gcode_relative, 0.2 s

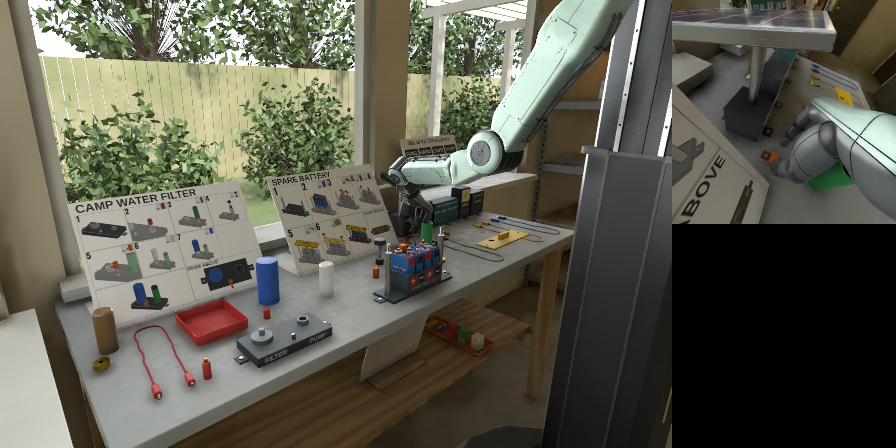R 78 -632 47, 13 -22 -97, -97 -22 -7, 14, tips 19 33 149, 20 79 151, 8 52 90, -14 49 80. Base. Camera 813 566 481, -35 -89 -28, -93 36 -1

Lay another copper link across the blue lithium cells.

G91 G1 X2.3 Y-3.1 Z-16.5 A0.1 B0.5 C-0.4 S14.3
